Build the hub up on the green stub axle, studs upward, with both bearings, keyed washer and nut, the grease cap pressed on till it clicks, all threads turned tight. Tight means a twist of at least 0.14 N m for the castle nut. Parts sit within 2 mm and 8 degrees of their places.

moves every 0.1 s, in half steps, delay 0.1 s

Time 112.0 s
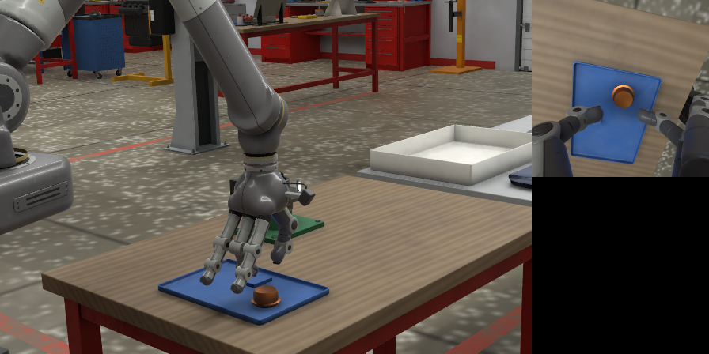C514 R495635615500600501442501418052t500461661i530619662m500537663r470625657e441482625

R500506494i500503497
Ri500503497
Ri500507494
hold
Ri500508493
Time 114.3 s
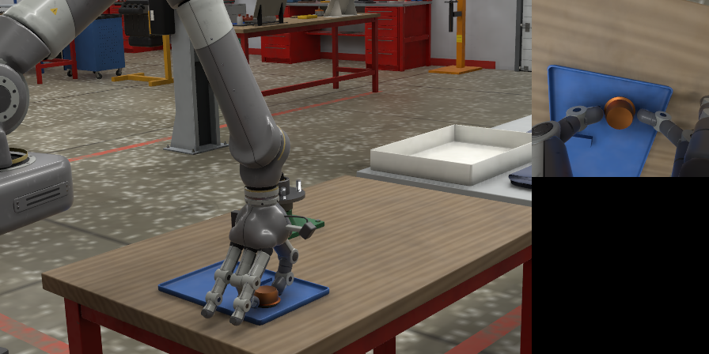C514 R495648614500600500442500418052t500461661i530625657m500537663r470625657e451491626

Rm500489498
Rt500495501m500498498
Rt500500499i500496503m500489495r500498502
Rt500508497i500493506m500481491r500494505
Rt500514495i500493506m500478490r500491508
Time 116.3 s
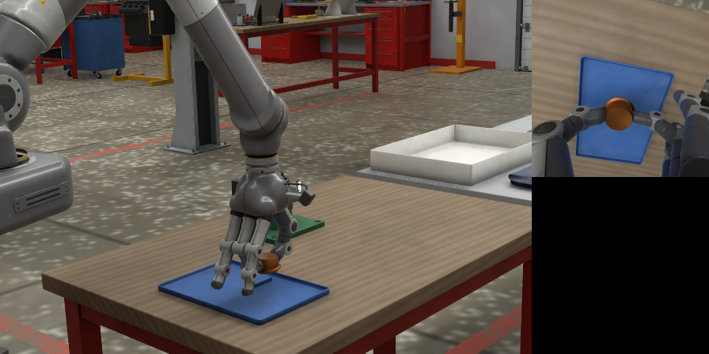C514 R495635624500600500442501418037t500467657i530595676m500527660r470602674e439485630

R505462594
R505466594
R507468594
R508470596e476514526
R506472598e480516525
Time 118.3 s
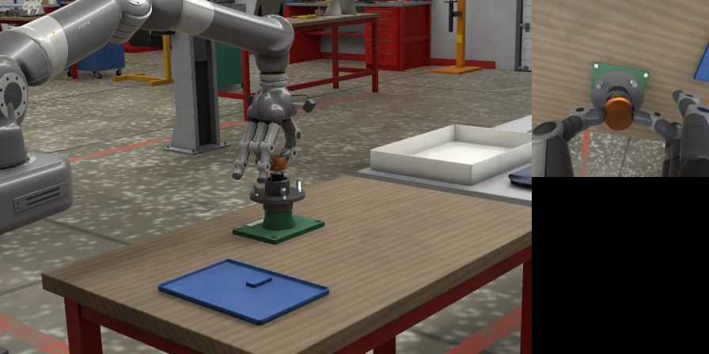C514 R501614725500600499442499418037t500467657i530594676m500527660r470602674e431523660

hold
hold
hold
hold
hold
hold
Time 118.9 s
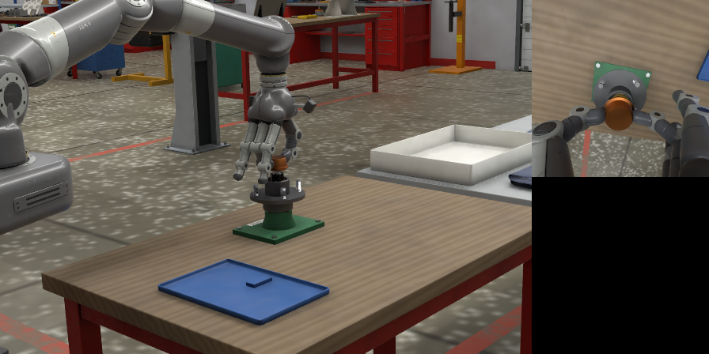C514 R502614725500600500442500418037t500467657i530594676m500527660r470602674e431523659

hold
R499504498
R498508499
R498512501
R500514500
R500518500
R499520498
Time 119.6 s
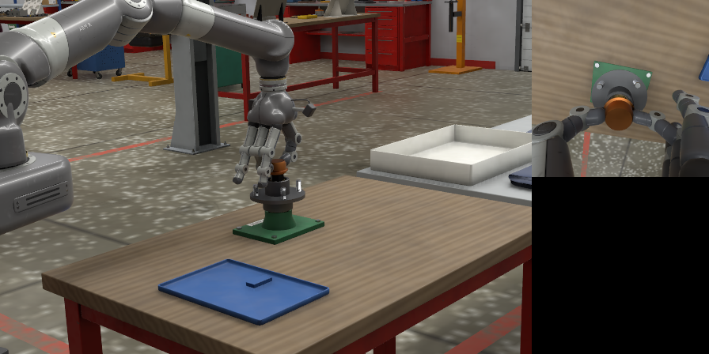C514 R501616725500600500442500418037t500467657i530594676m500527660r470602674e431524660

R500518500
R500514500
R500510500
R500510500
R500512500
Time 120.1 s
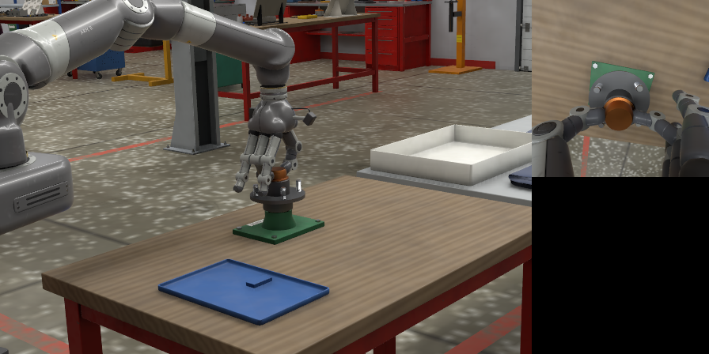C514 R501621725500600500442500418037t500467657i530594676m500527660r470602674e431526660

R500516500
R500520500
R500522500
hold
hold
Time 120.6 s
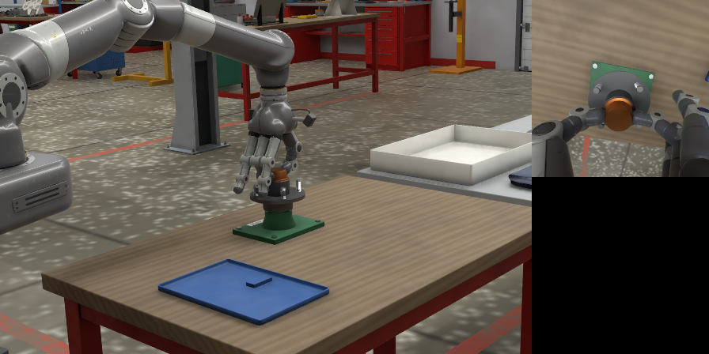C514 R501621725500600501442501418037t500466656i530594676m500527658r470602674e432526660

R500514500
R500508500
R500500500
R500496500t500512496m500478491r500506496
R500492500
R500490500
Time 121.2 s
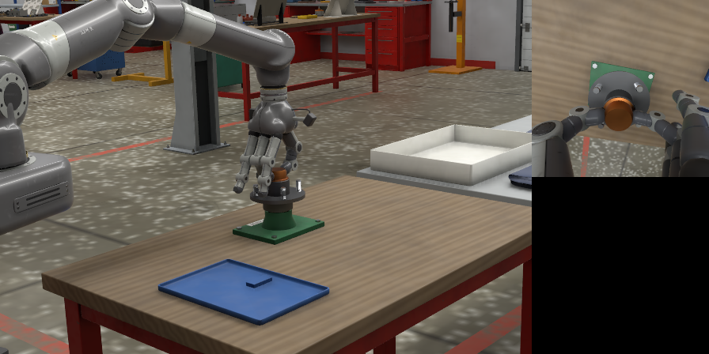C514 R501621725500600500442500418037t500466657i530594676m500526659r470602674e431526660

R500490500
hold
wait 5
Rt500507497m500488495r500503498
Rt500500499m500499500r500501500
Rt500499502m500501500
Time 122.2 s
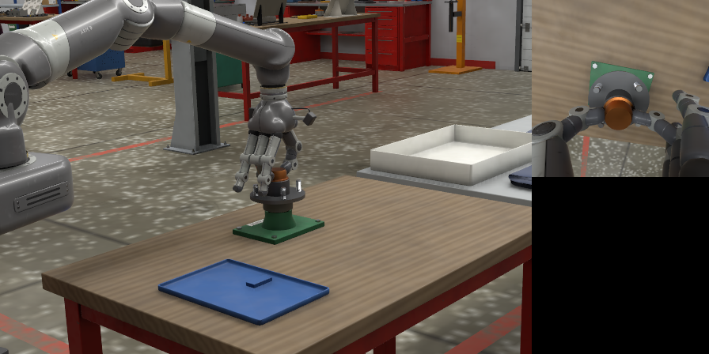C514 R501621725500600500442500418038t500465658i530594676m500527660r470602674e431526660

Rt500497505m500502499
Rt500497507m500502499r500501500
R500500500t500492512i500509496m500511507r500506496
R500484500t500487513i500519490m500521518r500512492
R499464498t500479510i500522486m500519515r500516488
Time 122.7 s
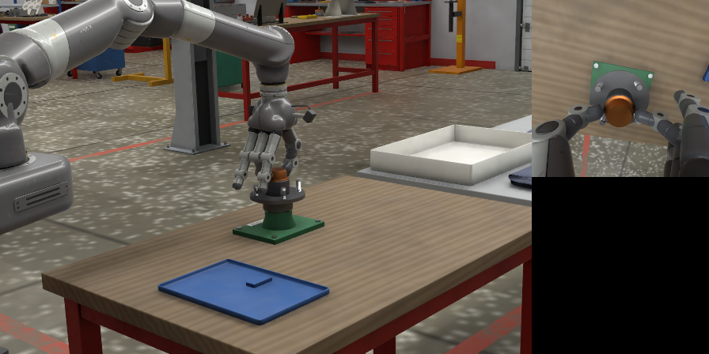C514 R501619725500600500442500418054t500458668i530600674m500536666r470605672e431525660

R496442495t500484505i500518487m500515508r500513490
R493430492t500493502i500512491r500507495
R483424478i500507494r500505496
R470430461t500502499i500504497r500505496
R459438447r500506495
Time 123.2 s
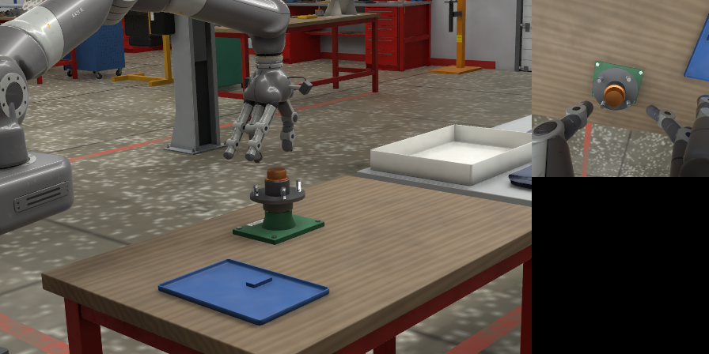C514 R499601721500600501442501418090t500442677i530623659m500555678r470619662e427513658

R454450438r500505495
R457460440
R461466445r500503497
R467474458r500503497
R476482470r500503497
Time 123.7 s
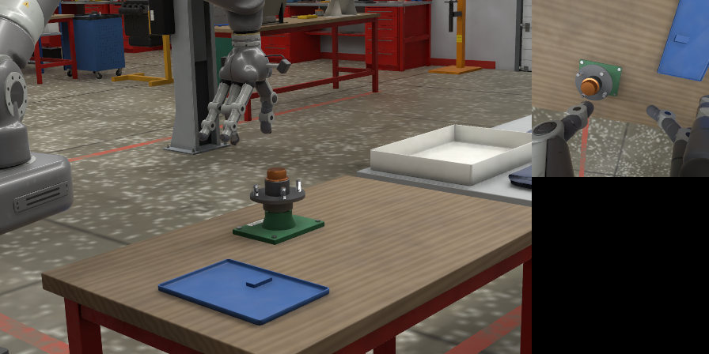C514 R487589706500600501442501418090t500442676i530624657m500555678r470621661e412491650

R489490483r500503497
Rr500503497
Rr500503497
Rr500503497
Rr500503497
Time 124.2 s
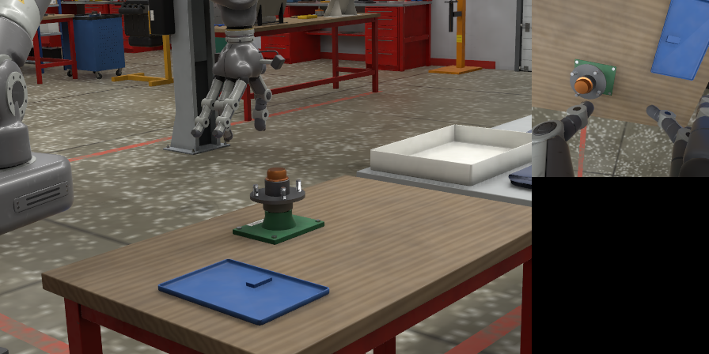C514 R485587703500600500442500418090t500442676i530624657m500555678r470618663e409487648

Rr500503497
hold
Rr500505496
Rr500506495
Rr500506495
Rr500505496
Rr500505496
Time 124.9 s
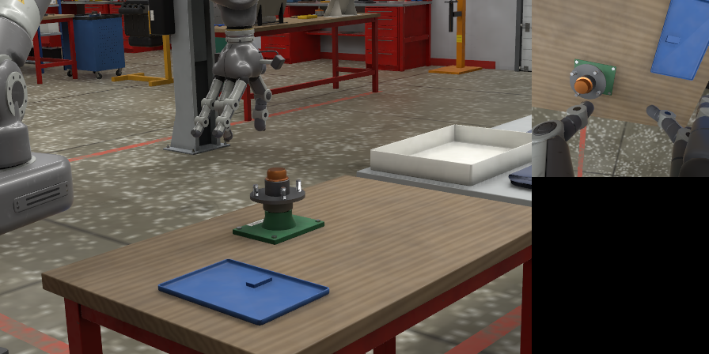C514 R485587703500600500442500418090t500442676i530624657m500555678r470619662e409487648

Rr500505496
hold
hold
hold
hold
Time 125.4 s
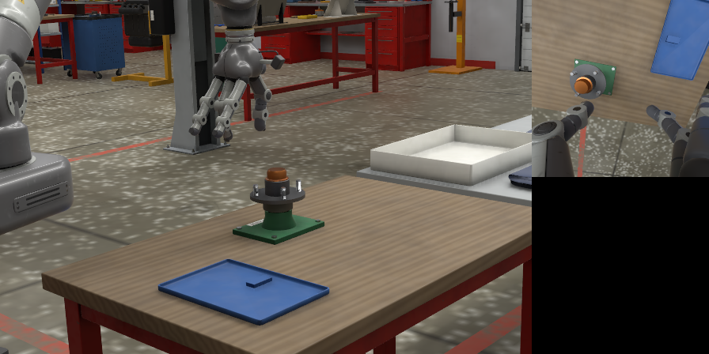C514 R485587703500600500442500418090t500442676i530624657m500555678r470624657e409487648

hold
hold
hold
hold
hold
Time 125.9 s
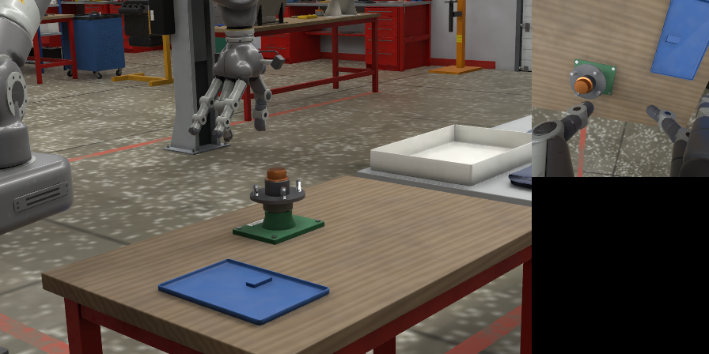C514 R485587703500600500442500418090t500442676i530624657m500555678r470625657e409487648

hold
hold
hold
hold
hold
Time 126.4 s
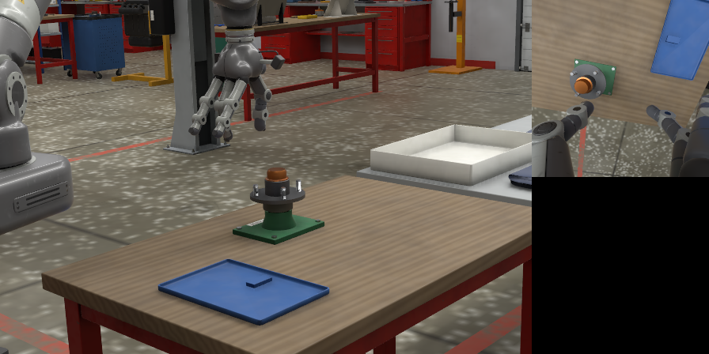C514 R485587703500600500442500418090t500442676i530624657m500555678r470625657e409487648

done
